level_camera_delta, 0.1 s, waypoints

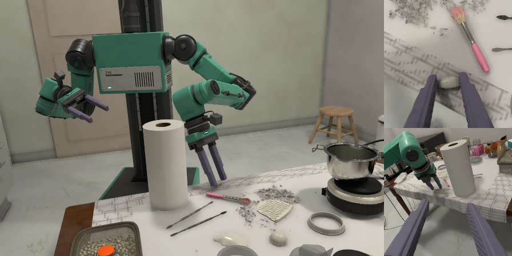R -300 213 909, 79 26 -56, -61 37 -70, 53. L 51 375 758, 31 91 -28, -69 2 -72, 31. Camera 879, -1 29 96, 100 5 0

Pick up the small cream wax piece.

R533513486500500499496 L497509501500500500498
